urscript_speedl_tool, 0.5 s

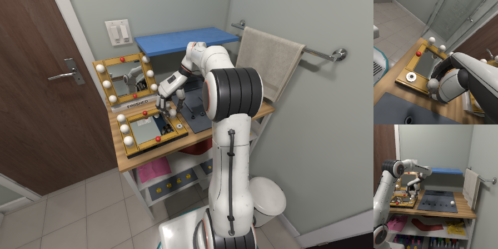R -73 498 595, 0 100 1, -92 0 -38, 35, tips 22 37 176, 34 93 178, 9 94 178, -15 57 94, -30 55 85. Base. Head -20 45. Camera 584, 0 71 71, 100 0 0

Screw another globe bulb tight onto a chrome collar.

speedl(in_tool([0.000, 0.001, 0.000, -0.01, 0.00, 0.68]), a=5)
rq_move(227)
set_thumb([0.004, 0.030, -0.010])
set_index([-0.002, -0.015, -0.006])
set_middle([-0.001, -0.014, -0.006])
set_ring([0.002, 0.000, -0.008])
set_little([0.001, 0.002, -0.007])
set_base([0.000, 0.000, 0.000])
set_head([0.00, 0.00])
